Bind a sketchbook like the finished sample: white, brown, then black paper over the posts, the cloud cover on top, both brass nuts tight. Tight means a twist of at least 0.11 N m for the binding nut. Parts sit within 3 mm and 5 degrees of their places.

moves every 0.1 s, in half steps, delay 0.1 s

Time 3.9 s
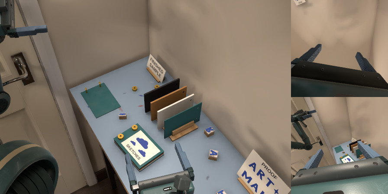C551 R497672347473507596596504527110e456713270 L428629429598506519484468593110e370701413

hold
B500498500
B499494500
B497489500
B496483500
B495477500
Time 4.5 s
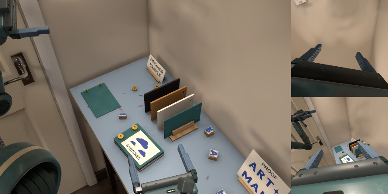C551 R499672346473507596596504527110e458713268 L431629427598506519484468593110e371701411

B494473500
B493469500
B493466500
B493464500
B492463500
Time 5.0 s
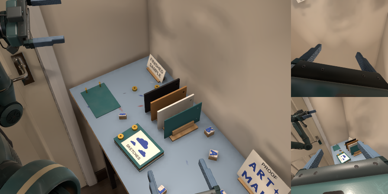C551 R511672335473507596596504527110e470713259 L443629416598506519484468593110e383701401

B492463500
B492464500
B493466500
B493469500
B494472500
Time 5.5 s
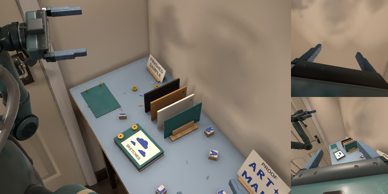C551 R527672323473507596596504527110e485713246 L458629404598506519484468593110e398701389

B495476500
B496481500
B497487500
B498493500
hold
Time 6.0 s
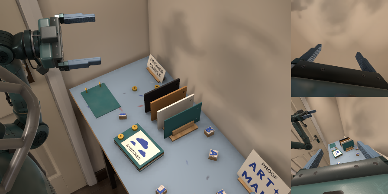C551 R535673316473507596596504527110e494713239 L467629397598506519484468593110e407701382

hold
hold
hold
hold
R506494522497494500496 L504504505518506504500
R516486550497488500487 L508508511541512509500
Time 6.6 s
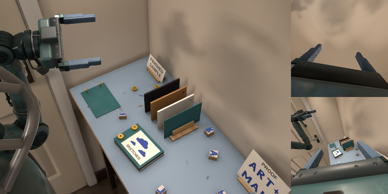C551 R535672316473507596596504527110e494713238 L466629397598506519484468593110e408701381

R526476580494482499500 L516512518565518512500
R532472595493480497491 L518516521582524514500
R534468604490480497500 L518518521589528514500
R533470607488482501491 L516516523593528512500
R530472609485486506500 L518516521593528509500
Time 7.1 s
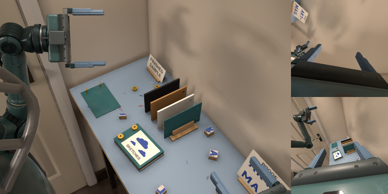C551 R541667336458512590591505541090e519704245 L470633401599509507503420560110e396699389

R526478610481490509492 L518518521592528507500
R516488607479498508500 L515518521588528505500
R509496600480502507492 L514516519582526504500
R500504602479508505500e541454564 L514516519581528503500e493476517
R492512607476512505491e530474579 L515516521588530503500
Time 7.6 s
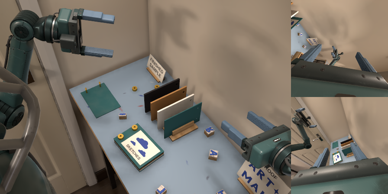C551 R546662364450524583587518547065e542683259 L475637407598516492514403482110e387694396

R476526609474518504500 L518520524590534501500
R461540603472524503492 L518520524592536500500
R445552592470530502500 L516520523592538500500
R439560579470536502493 L516520523592538500500
R435562567471540501500 L516520525589540500500
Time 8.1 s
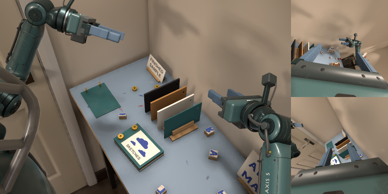C551 R539670390464544582592530525048e547678278 L479642413594528480498447415110e387685401

R435560557473542500495 L516522525586544499500
R439558545474544499500e482520575 L516522525586548499500
R441556535474544499500 L516522525583550499500
R446556527476546498500 L516522525580554498500
R446552522476546498500 L514524527579558500500
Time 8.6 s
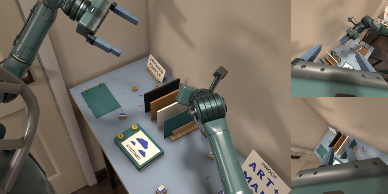C551 R523686404494564577594530482036e544682295 L484648420584546473460521411110e392673404

R449552518479546498500 L514522527576562499500
R450550516479548498497 L514522527572566497500
R451550514478548496500 L514520522562560497500
R449546512478546496500e446494586 L511516519548548498500
R449546512478544494500e451474582 L505510514529530499500
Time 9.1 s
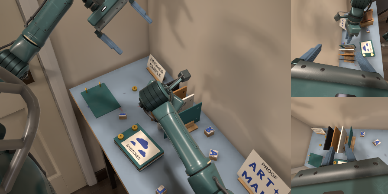C551 R510700409525577558577520440033e532686318 L488654427568565467427563473110e401658405

R451544511477540492500e450464581
R456538507479534491500e450464571
R465528506483526493500e457470553
R480518502489516495500e472480533
R491508501
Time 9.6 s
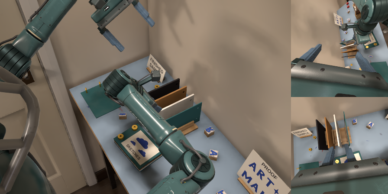C551 R498710411546583531553502415033e519679337 L488655429564569467425565491110e404653404

hold
R500500500
hold
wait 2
Re510474503
R498500501e516448508
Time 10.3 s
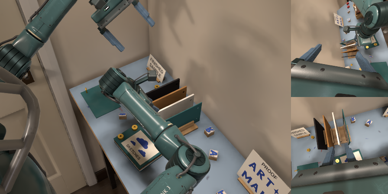C551 R497711412548583528551500414033e518678339 L488655429564569467425565491110e404653404

Re517440507
Re513440508
R501498502e510436507
Re504434509
Re500446507
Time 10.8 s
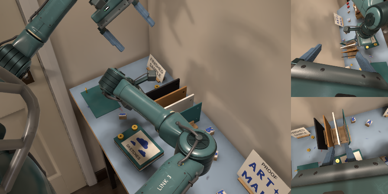C551 R497711412548583528551500414033e521663341 L488655429564569467425565491110e404654404

hold
hold
hold
R505512504501498502497
R513528508501498502490
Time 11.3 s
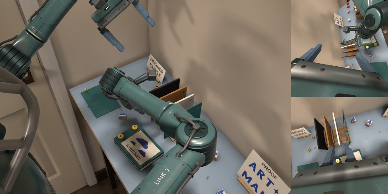C551 R497711412548583528551500414033e521656342 L488655429564569467425565491110e404653404

R522548514
R527558520502498499496
R527558520
R526550518500498500497
R523544515
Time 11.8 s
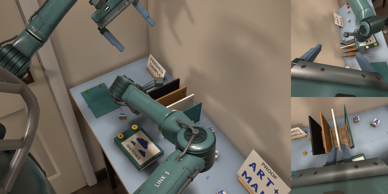C551 R502723416547583529552501415019e521662341 L488655429564569467425565491110e404653404

R519536513
R512522506
hold
hold
hold
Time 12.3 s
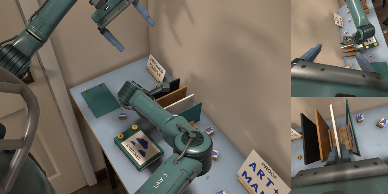C551 R506731418547584529553500415016e520666341 L488655429564569467425565491110e404653404

hold
R500500500500500500484
hold
hold
hold
hold
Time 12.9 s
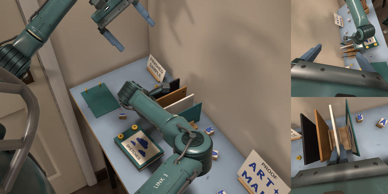C551 R506731418547584529552500415005e520666341 L488655429564569467425565491110e404653404

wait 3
R498490501
R498476501
R497452500
R492430499502496503500e515458497
R484412495503494508500
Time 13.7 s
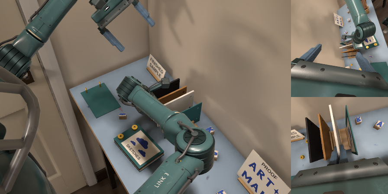C551 R506724418546584529552500415005e521663341 L488655429564569467425565491110e404653404

R472404488504490512500
R471406484505486516500
R477414485506482522500
R489428488507478527500
R497440492506478528500
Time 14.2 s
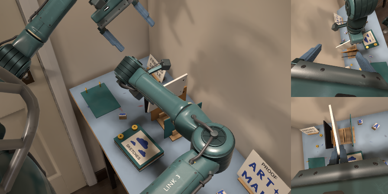C551 R500700415529588538562513422005e528652335 L488655429564569467425565491110e404653404

R503448493506478528500
R503452493507478527500
R504454492508478529500
R504452492508478529500
R505452494507476530500 L503504498
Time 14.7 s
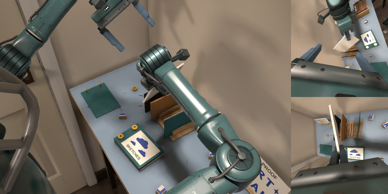C551 R500687412497589546570534437005e538651324 L488655429564569467425565491110e404653404

R504450495507476527500 L506512495
R504450492507478527500 L511518495
R503450490507478527500 L512518493
R505450489507478530500 L511518492
R504450492507478530500 L510518493
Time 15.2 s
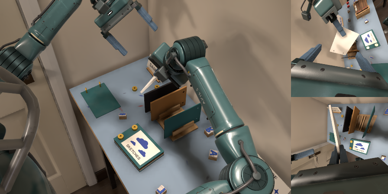C551 R501674410466581547570556455005e542653317 L491659427564569467425565491110e404655403

R504454492506480525500 L511518495500498500500
R503464493506484518500 L511518495
R501476494504490512500 L508514494
R500490497 L503508498
hold
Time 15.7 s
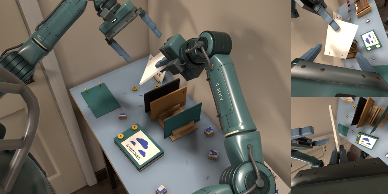C551 R502664409445571544564569467005e543654316 L493663426564569467425565490110e405659403

hold
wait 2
L508504497
L515512494
L528522487503500500500
L534528483
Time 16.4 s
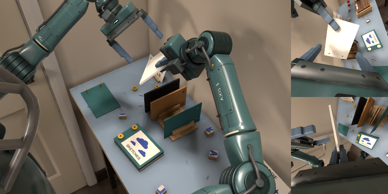C551 R502664409446571544564569467005e543654316 L494664425564569467425565490110e406659402

L531526485
L525522490
L519518491
L514516492
hold
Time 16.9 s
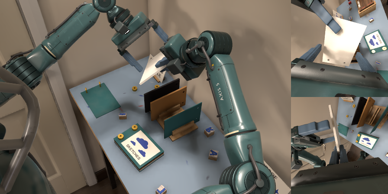C551 R502664409446571544564569467005e543654316 L502670422564570468425565491110e410662400

hold
L500500500
L500500500500500500488
hold
hold
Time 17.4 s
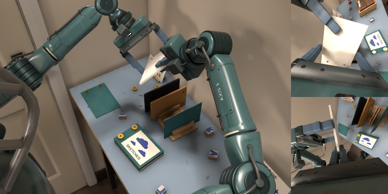C551 R502664409446571544564569467005e543654316 L503672421564570468425565491103e410662399

hold
hold
L500500500500500500494
hold
hold
R500500500500500500521
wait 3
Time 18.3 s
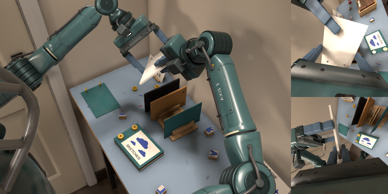C551 R502664409446571544564569467020e543654316 L503672421564570468425565491102e410662399

L500498500
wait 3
R506492495500500500503
R516478488
R526470478500502497504 L492508503501498504500
R533470474499508491500 L477522512503494510500
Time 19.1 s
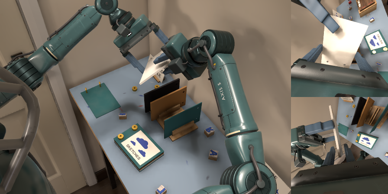C551 R503662408445571544564569467029e543654315 L503672421564570468425565491102e410662399

R523494484495514484500 L458538523503488518500
R499532506494518478500 L439554532503482525500
R481560521493520473500 L428564537505478531500
R476570525493522470500 L425566537505478531500
R476568525493524470500 L427564536505478531500
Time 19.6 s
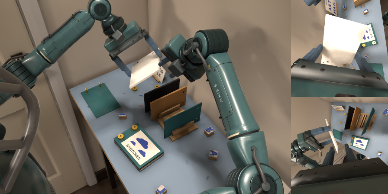C551 R506665406463580547569557456033e544650313 L491683428554581478416551483102e403667402

R476568525493524470500e482490533 L426562534505478531500
R476568525493524470500 L424562535505478531500
R476570522492524471500 L424564535504478532500
R476568522492524471500 L425562537504478532500e472504506
R476568522493524470500 L427562536505478531500e472502506
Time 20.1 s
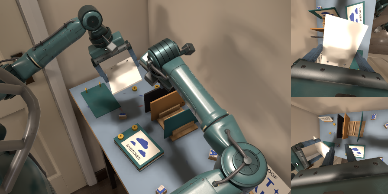C551 R500684412496589546570535438033e539649323 L471700437532594491410528467102e393672405

R475566520493522470500 L426562534505478531500
R475566520492522471500 L425566532505478531500
R477566519493524473500 L432570529504482526500
R475566520494524472500 L448578523504486522500
R477560516494520475500 L469582515502490513500
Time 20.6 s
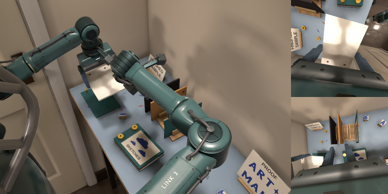C551 R494701418529588537562513422033e525651339 L452717446507600499413505450102e387675405

R482546513495516479500 L485584506502496506500
R489528508497510485500 L496574501
L502560499500500500500
R500502500 L502538499
L500516500
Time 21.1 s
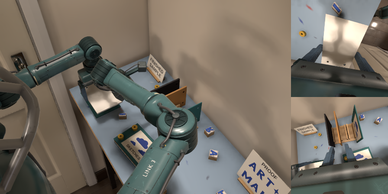C551 R490712421547583530553500415033e512655348 L448737448500600500415500447102e387681402

hold
hold
hold
hold
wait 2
R506512505500502500497 L492502516501500502500
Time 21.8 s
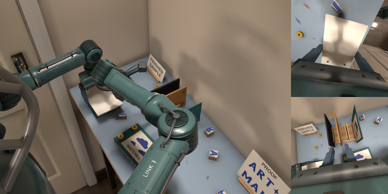C551 R490712421547583530553501415033e512655348 L448739448500600500415500447102e388682402

R516528508500502500490 L484506529501502502500
R526546516 L484508529
R534556520500500500495 L489506523502502499500
R534556520 L493504515
R529552516 L496506505
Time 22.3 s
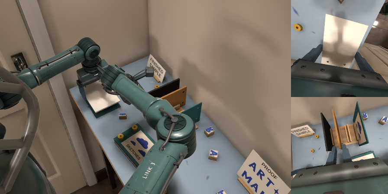C551 R496722425547583529552500415018e511659348 L444741453500600501415500448102e389681402

R523544515 L498508501
R521536512 L500510500
R513520508 L501508502
R504508502500500500497
L498502501
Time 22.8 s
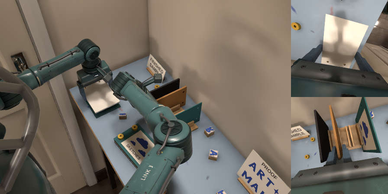C551 R501731428547583529552501415018e509665348 L444743454500600501415501448102e390681402

L497502500
L499504498
L503504498
L502504499
L500504500
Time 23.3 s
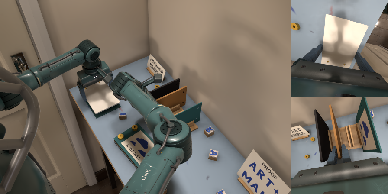C551 R501731428547583529552501415015e509665348 L444744454500600501415501448102e390681402

L498510501
L500518500
L500522500
L500520500
hold
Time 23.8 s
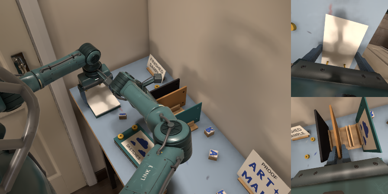C551 R501731428547583529552501415015e509665348 L444747454500600501415501448102e391682401

L500504500
hold
hold
R500500500500500500485 L500500500500502500510
hold
hold
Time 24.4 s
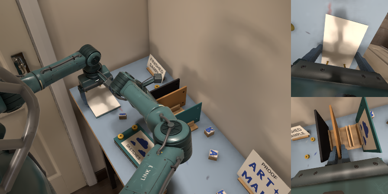C551 R501731428547583529552501415008e509665348 L444749454500600501414501449107e392683401

hold
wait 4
R500490500 L500488500
R500476500 L500470500
R497452500 L502446499
R492430496502498503500 L505424496499500498500
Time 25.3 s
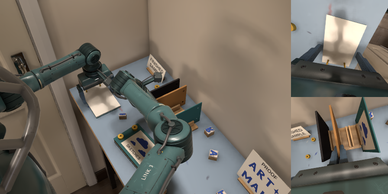C551 R501728428547583529552500415005e510664348 L444746454500600501414501448110e391682401

R483412493503494508500 L516410491499504491500
R473404487504490512500 L533408484497512485500
R473406483503486518500 L545408477496516478500
R480414480505480524500 L553406471496518474500
R495428479507478527500 L556408469494520472500e497474510
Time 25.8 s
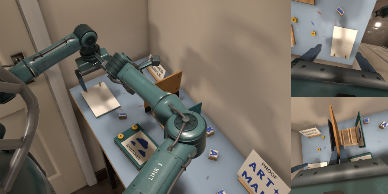C551 R496707425538586534557507418005e517653344 L450724451510599499411509454110e387677404

R504440482507478527500 L559406469493520470500
R509450481506478528500 L556408469493520470500
R510452483506478528500 L556408469494520472500
R511454482508478529500 L556406469494520472500
R511454482508476529500 L555406467494520472500
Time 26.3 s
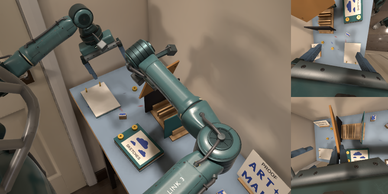C551 R496691420507590544568527432005e531650332 L465699443534593490410530470110e388670406

R512452479508476529500 L554406468494520472500
R512450479507478527500 L554406468494520472500
R510450480506478528500 L554404468494520472500
R510450480506478528500 L554404468494520472500
R512450479508478529500 L558418468494518472500
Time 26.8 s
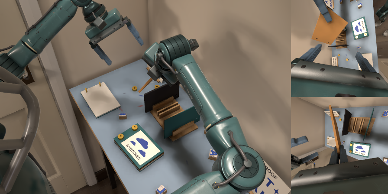C551 R499678415475584548571549450005e540652321 L479674434554581478416551484110e396662406

R511450477508478529500 L565442463495516476500
R510454480506480525500 L560476466497512482500
R508462484504484519500 L547506476
R505476489504488512500 L526522488
L511514495
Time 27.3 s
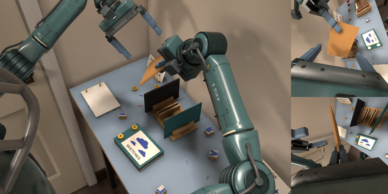C551 R502665409448573545565568466005e543654316 L494662426564570468425565492110e406657402

hold
R500500500
hold
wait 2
L509510496
L517522490498500501500
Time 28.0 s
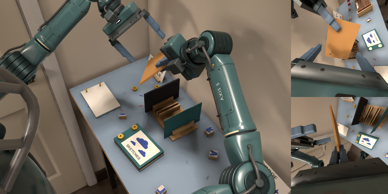C551 R502664409445571544564569468005e543655316 L495664425564570468425565492110e407658402

L527530486
L530532483500500503500
L525528484
L519520489
L509512496
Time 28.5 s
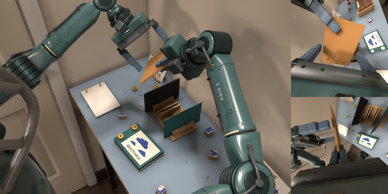C551 R502664409445571544564569468005e543655316 L501671422563571467424564491110e411661400

hold
hold
L500498500500500500488
hold
hold
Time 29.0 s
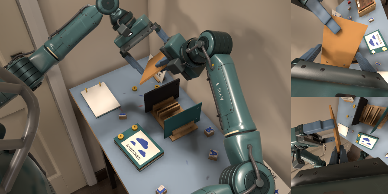C551 R502664409445571544564569468005e543655316 L503672421563571467424564491110e411661399

hold
hold
L500500500500500500494
hold
hold
R500500500500500500521
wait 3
